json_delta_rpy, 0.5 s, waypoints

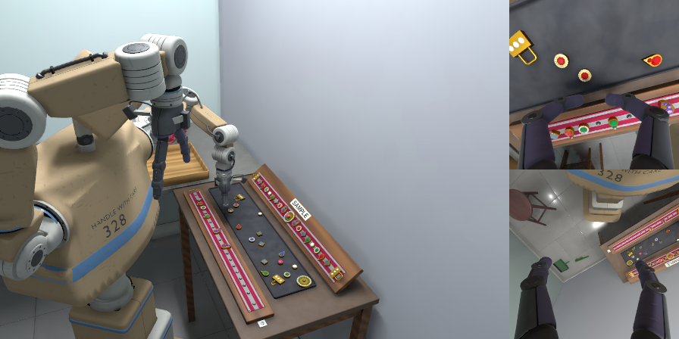R 280 -98 540, 0 0 -100, 0 100 0, 126, tips 0 -74 146, 0 74 147. L 199 512 38, 0 0 -100, 36 -93 0, 29, tips 0 23 130, 0 -22 131. Base. Camera 589 -758 947, -18 85 -49, 97 22 2

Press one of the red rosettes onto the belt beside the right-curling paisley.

{"right": {"position": {"x": 0.0, "y": -0.5, "z": -0.1}}, "left": {"position": {"x": 17.1, "y": 23.9, "z": -23.9}, "rotation": {"roll": 0.6, "pitch": 0.1, "yaw": -5.6}, "thumb": {"thumb_x": 0.0, "thumb_y": -0.5, "thumb_z": -0.5}, "index": {"index_x": 0.0, "index_y": -0.1, "index_z": -0.1}}, "base": {"forward": 0.1, "left": 0.0, "turn_left": 0.0}}
